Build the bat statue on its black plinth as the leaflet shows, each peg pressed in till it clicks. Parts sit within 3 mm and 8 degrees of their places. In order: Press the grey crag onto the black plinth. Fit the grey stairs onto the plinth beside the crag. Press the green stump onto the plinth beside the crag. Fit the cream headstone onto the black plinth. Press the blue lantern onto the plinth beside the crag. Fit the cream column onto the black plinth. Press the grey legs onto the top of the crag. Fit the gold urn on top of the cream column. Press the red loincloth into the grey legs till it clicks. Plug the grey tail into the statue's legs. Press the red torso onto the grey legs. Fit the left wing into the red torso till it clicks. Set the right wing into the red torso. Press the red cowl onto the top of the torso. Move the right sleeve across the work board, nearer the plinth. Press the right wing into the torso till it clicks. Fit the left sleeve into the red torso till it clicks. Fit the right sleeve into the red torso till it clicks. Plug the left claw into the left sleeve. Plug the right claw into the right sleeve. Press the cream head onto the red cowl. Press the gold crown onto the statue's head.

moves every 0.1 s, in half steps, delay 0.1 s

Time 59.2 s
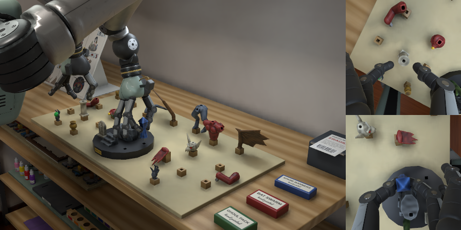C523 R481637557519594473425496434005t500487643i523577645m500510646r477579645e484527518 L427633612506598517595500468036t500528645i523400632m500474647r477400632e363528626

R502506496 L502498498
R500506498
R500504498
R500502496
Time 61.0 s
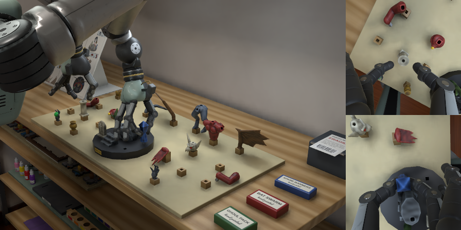C523 R481640557517594471424494435005t500487643i523577645m500510646r477578645e484530519 L427633612506598517595500468036t500528645i523400632m500474647r477400632e363528626

R500512496
R500514496
R500514496
R499518494
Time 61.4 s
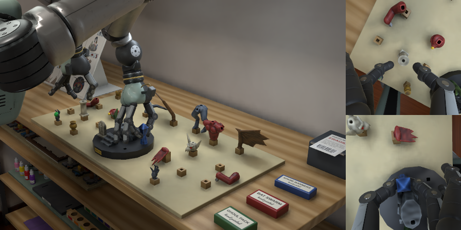C523 R481642557517594471424494436005t500487643i523577645m500510646r477578645e484531519 L427632612506598517595500468036t500528645i523400632m500474647r477400632e363528626

R499518494
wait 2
R500510496
R500502496
R500496496
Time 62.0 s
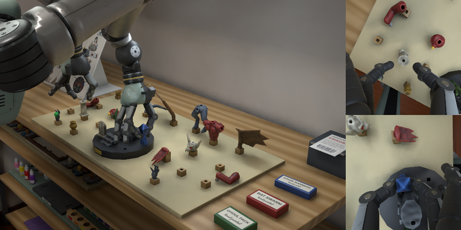C523 R481642557517594471424494436005t500487643i523577645m500510645r477578645e484532520 L427633612506598517595500468036t500528645i523400632m500474647r477400632e364528626

R500492496
hold
hold
R500496496t500522488m500465477 L498512498
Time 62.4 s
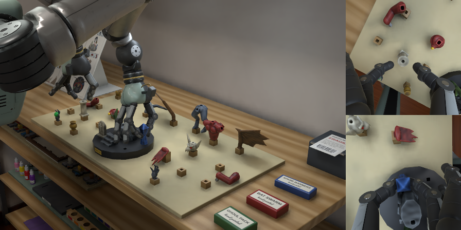C523 R481642557517594471424494435005t500487643i523577645m500509646r477578645e484531519 L427633612506598517595500468036t500528645i523400632m500474647r477400632e363528626

R500498496t500508497m500487494 L500526500502500500500
Rt500499500m500500501 L500530502
Rm500501500 L502526502e511528507
L500520500e507530507
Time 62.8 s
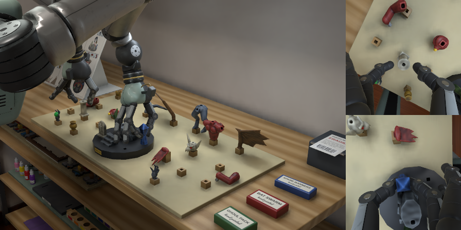C523 R481642557517594471424494435007t500485644i523577645m500511646r477578645e484531519 L427637613506598517595500468036t500528645i523400632m500474647r477400632e365531626

Rt500500499m500500499 L500514500e505528506
Rt500498499m500502499 L500506500e504516502
Rt500492500i500508496m500509499r500508496 L500502498500500502500e504508502
Rt500486501i500514492m500514500r500514492
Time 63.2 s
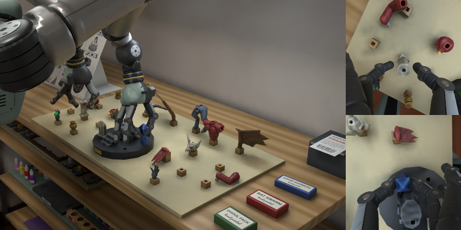C523 R481642557517594471424494435011t500484643i523577645m500512646r477578645e484531519 L427641613506598517595500468036t500528645i523400632m500474647r477400632e365535628

Ri500514492r500514492 Lt500498500i500497498m500502500r500497497
Rt500493501i500513492m500507501r500513491 Lt500495500m500505500
Rt500498501i500510493r500510493 Lm500505500
Rt500501501i500508494r500509494 Lt500495500m500505500
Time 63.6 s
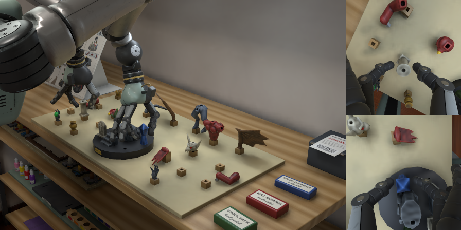C523 R481641557517594471424494436035t500472644i523592637m500525646r477593637e484531519 L427641613505598517595501468033t500526645i523399630m500475647r477400632e365536628

Ri500507495r500506495 Lt500495500m500505500r500497497
Rt500501500 Lt500495500m500505500
Ri500503498r500502498 Lt500495500m500505500
Lt500495500m500505500
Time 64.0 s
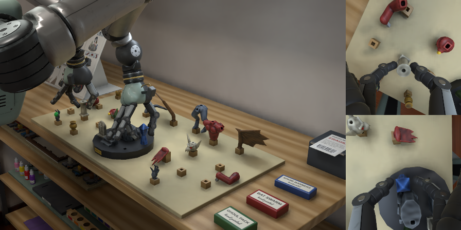C523 R481642557517594471424494435035t500473645i523602630m500526647r477599632e484531519 L427641613505598517595501468021t500521645i523398629m500481647r477401632e365536628

Rr500504496 Lt500495500m500505500
Rr500504496 Lt500494498m500509497r500497497
Lt500482492i500505504m500527486r500499499
Rr500502498 Lt500472484i500506505m500542472r500502502
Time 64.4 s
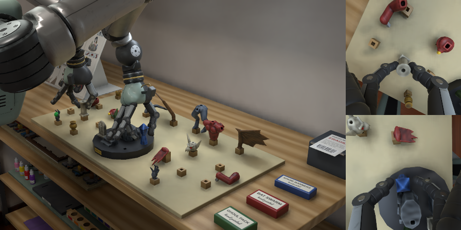C523 R481642557517594471424494435035t500473645i523602630m500526647r477600632e484531519 L427641613505598517595501468015t500517645i523398629m500485647r477401633e365536628

Lt500469481i500506505m500545467r500505504
Lt500469481i500506505m500545467r500506504
Lt500470482i500506505r500506504
Rr500503498 Lt500470483i500507505r500505504
